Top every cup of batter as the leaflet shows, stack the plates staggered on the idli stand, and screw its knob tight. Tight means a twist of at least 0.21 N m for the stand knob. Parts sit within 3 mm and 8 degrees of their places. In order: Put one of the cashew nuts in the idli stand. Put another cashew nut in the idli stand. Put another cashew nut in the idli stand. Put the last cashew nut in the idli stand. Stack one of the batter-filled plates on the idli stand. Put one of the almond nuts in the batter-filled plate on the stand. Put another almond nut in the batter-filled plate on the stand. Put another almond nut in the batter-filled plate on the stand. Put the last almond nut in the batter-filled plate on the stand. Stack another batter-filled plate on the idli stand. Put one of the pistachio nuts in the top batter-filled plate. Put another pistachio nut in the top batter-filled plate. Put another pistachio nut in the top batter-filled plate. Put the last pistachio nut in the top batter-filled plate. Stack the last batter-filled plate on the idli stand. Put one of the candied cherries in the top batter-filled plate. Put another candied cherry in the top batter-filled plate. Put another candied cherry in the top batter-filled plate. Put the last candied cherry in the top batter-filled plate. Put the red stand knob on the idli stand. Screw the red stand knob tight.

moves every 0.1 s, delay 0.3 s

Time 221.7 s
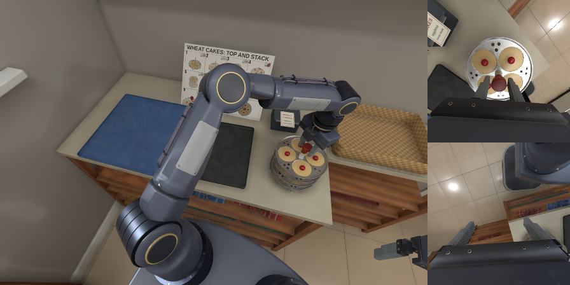C554 R601617254500600500411500546110e562533191 L581640344500600500540500408039e505564332 E527554

L499499500500440499500
L499499500500438500500
L499499499500438500500
L499499499500438500500
L499499499500438500500
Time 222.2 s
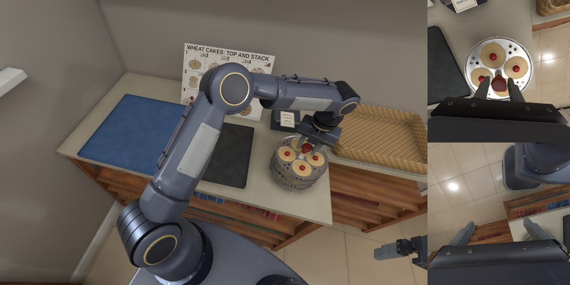C554 R601617254500600500411500546110e562533191 L581640344500600500588500453039e506561329 E527554

L499499500500438500500
L499499500500439500500
L498499500500438500500
L499499499500437500500
L499499499500438500500
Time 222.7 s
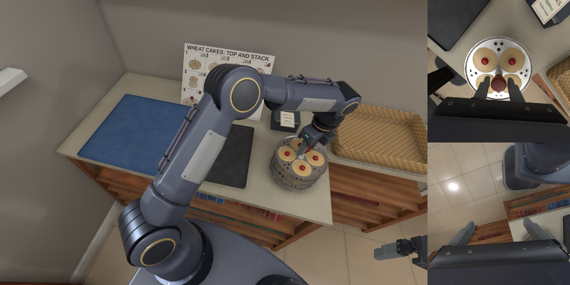C554 R601617254500600500411500546110e562533191 L581640344500600500582500557039e509557323 E527554

L499500499500438500500
L498500500500438500500
L498500500500437499500
L499499500500438499500
L499499499500439500500
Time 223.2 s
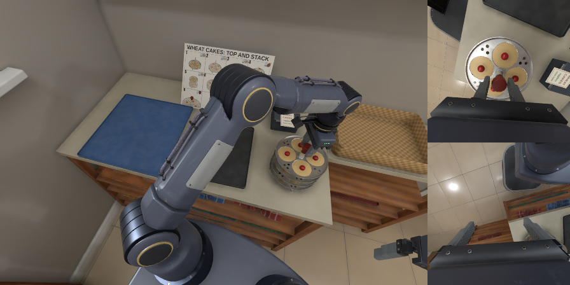C554 R601617254500600500411500546110e562533191 L581640344500600500487500599039e513554316 E527554

L499499499499438500500
L499499499500438500500
L499499500500438500500
L499499499500438500500
L498499500500438499500
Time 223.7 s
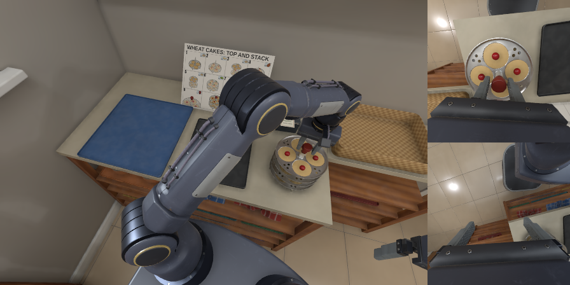C554 R601617254500600500411500546110e562533191 L581640344500600500406500534039e517553309 E527554

L498499500500438499500
L499499500500438500500
L499500499500439500500
L499500499500439500500
L499499499500439500500
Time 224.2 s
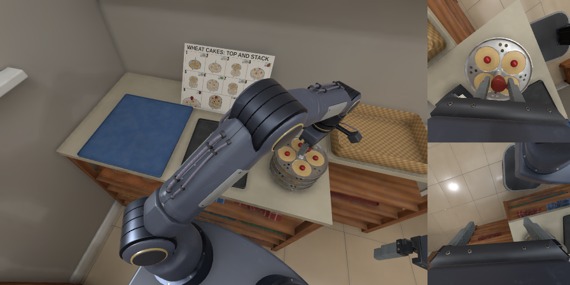C554 R601617254500600500411500546110e562533191 L581640344500600500427500432039e521553302 E527554

L499499500500439500500
L499499500500446500500
L498499500500454500500
L498499500500462500486e511508484
L498500499500476500500
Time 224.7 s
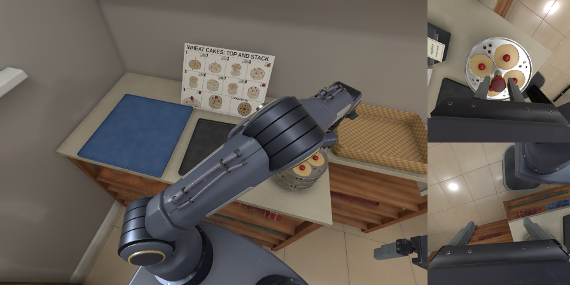C554 R601617254500600500411500546110e562533191 L581640344500600500525500403039e526555295 E527554

hold
L499499500
hold
hold
L499499500500506499492
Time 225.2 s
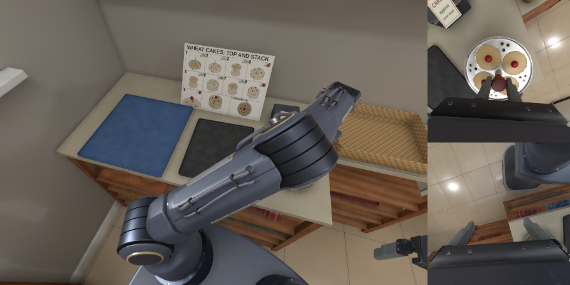C554 R601617254500600500411500546110e562533191 L581640344500600500564500423031e530558290 E527554

L499500500500527499500
L499500500501548499500
L499500500500560500500
L499500499500562500500
L499500499500563500500
L499500499500563500500e492496512
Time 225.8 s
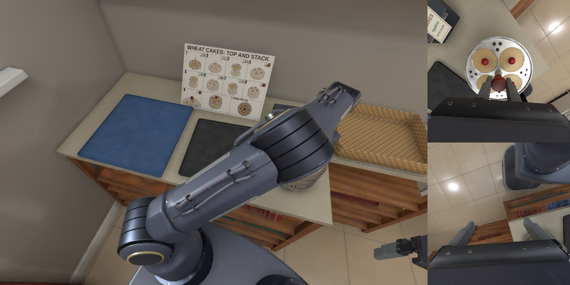C554 R601617254500600500411500546110e562533191 L581640344500600500534500406030e528556292 E527554

L499500499500563500500
L499501499500562500500
L499501499500562499500
L499501499500561500500
L499501498500563500500
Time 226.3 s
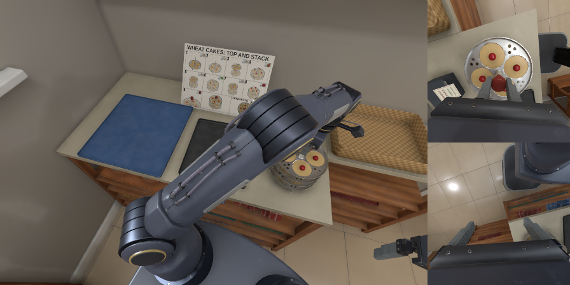C554 R601617254500600500411500546110e562533191 L581640344500600500433500426030e524554298 E527554

L499501498500563500500
L499501498499561500500
L498501498499563500500
L498501499500562500500
L498501499500562500500
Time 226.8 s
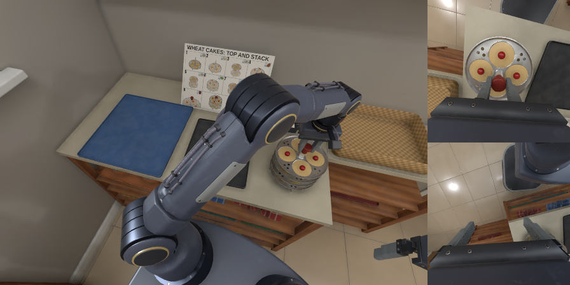C554 R601617254500600500411500546110e562533191 L581640344500600501403500526030e519553306 E527554

L498501499500563501500
L498501499500562501500
L498501499500561500500
L498501499500561500500
L498501499500562500500
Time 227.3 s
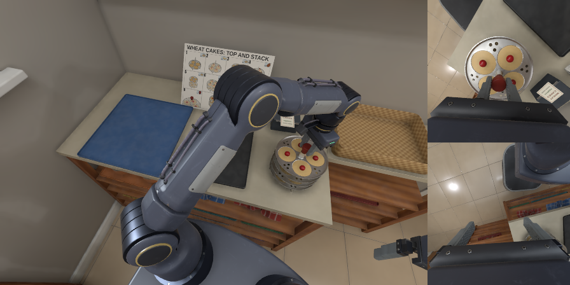C554 R601617254500600500411500546110e562533191 L581640344501600500479500598030e514554314 E527554

L498501500501563500500
L498501500501561500500
L498501500501561500500
L498501500500562500500
L498501500500562500500
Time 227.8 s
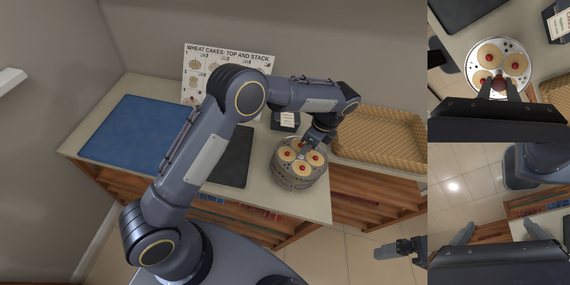C554 R601617254500600500411500546110e562533191 L581640344500600500578500563030e510556321 E527554

L499501500500562500500
L499501500500563500500
L499501500500562500500
L499501500500557500500
L499501500500535500500
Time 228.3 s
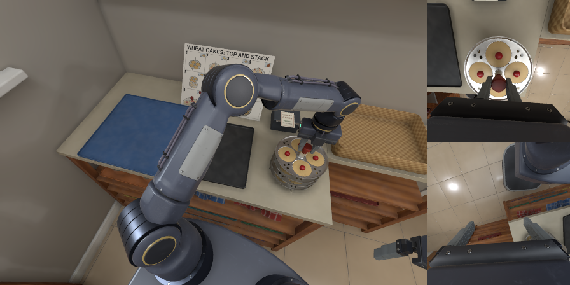C554 R601617254500600500411500546110e562533191 L581640344500600500592500460030e507560327 E527554

L499501500500513500500
hold
hold
L499501500500500500510
L499501500500500500509
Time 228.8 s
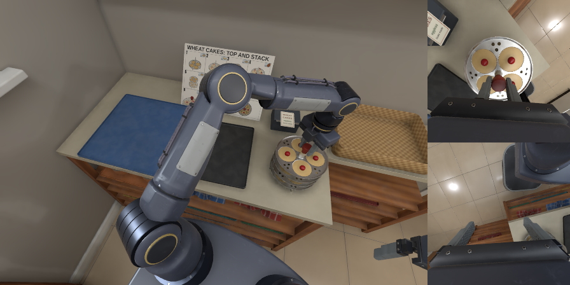C554 R601617254500600500411500546110e562533191 L581640344500600500540500408030e506563331 E527554

hold
hold
hold
L499499499
L499499499500494500500
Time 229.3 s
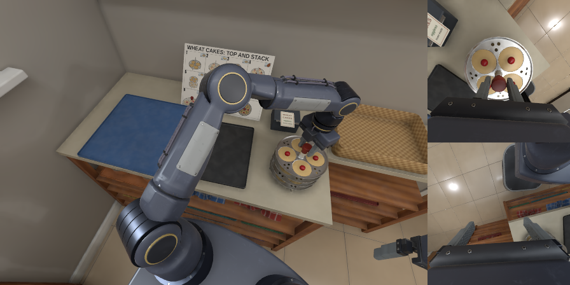C554 R601617254500600500411500546110e562533191 L581641344500600500539500408039e506563331 E527554

L499498499500473500500
L499498499500451499500
L499498499500440499500
L498499500500439500500
L499500500500439500500
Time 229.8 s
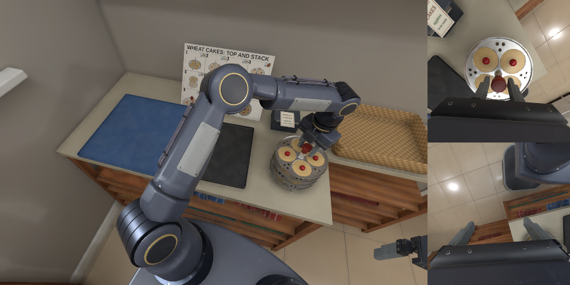C554 R601617254500600500411500546110e562533191 L581641344500600500561500421039e506563331 E527554

L499499500500438500500
L498499499500437500500
L499499499500437500500
L499499499500438500500
L499499500500439500500
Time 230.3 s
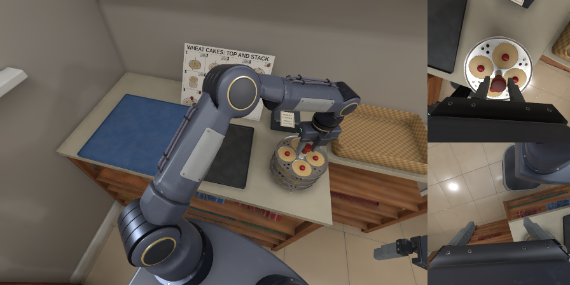C554 R601617254500600500411500546110e562533191 L581641344500600500599500517039e508558325 E527554

L499499500500438500500e508494484
L498500499500439500500
L498499499500439500500
L499499500500438499500
L499499500500437499500
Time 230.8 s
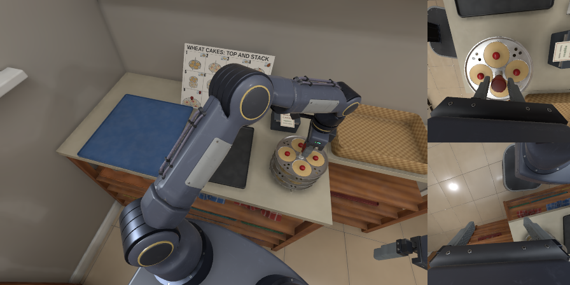C554 R601617254500600500411500546110e562533191 L581640344500600500530500595039e512555318 E527554

L499500499499437500500
L499500499499439500500
L499499500500438500500
L498499500500438500500
L498499499500439500500
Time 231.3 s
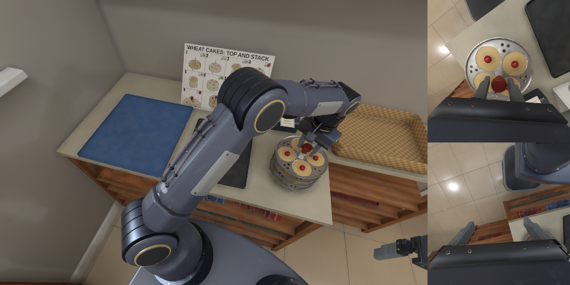C554 R601617254500600500411500546110e562533191 L581641344500600500429500571039e516553311 E527554

L498499500500438500500
L499499499500438500500
L499499499500438499500
L499499500500438499500
L499500500500439500500e512505483
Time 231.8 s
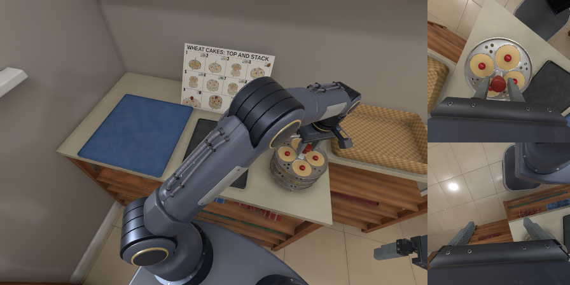C554 R601617254500600500411500546110e562533191 L581640344500600500405500470039e520553303 E527554

L499500500500439500500
L499499499500439500500
L498499500500437500500
L499499499500437500500
L499500500500444500486
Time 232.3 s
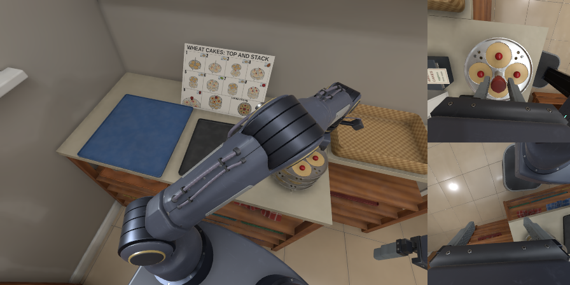C554 R601618254500600500411500546110e562533191 L581641344500600500482500402039e526555295 E527554

L499499499500464500500
hold
hold
hold
hold
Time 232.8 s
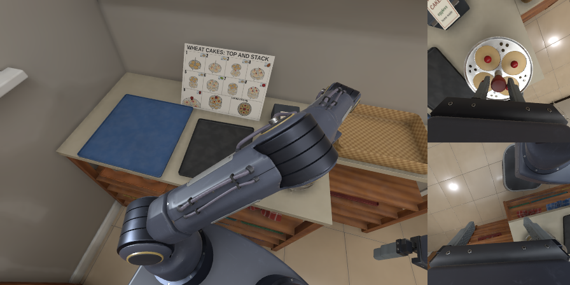C554 R601618254500600500411500546110e562533191 L581641344500600500564500423032e530558290 E527554

L499499499500506500492
L499500499500527500500
L499500499500548500500
L499501499500560500500
L499501499500562500500
L499501499500563500500
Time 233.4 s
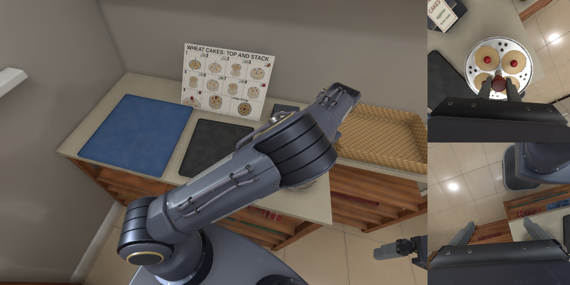C554 R601618254500600500411500546110e562533191 L581641344500600500552500415030e529557290 E527554

L499501499500562499500
L499501499500562499500
L499501499500563500500e492498512
L499501499500562500500
L499501499500563500500
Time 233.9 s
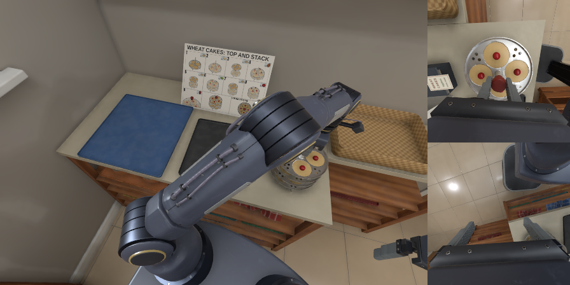C554 R601618254500600500411500546110e562533191 L581641344500600500451500413030e524554298 E527554

L499501499500564500500
L499501499500562500500
L498501499500562500500
L498501499500563500500
L498501499500563500500
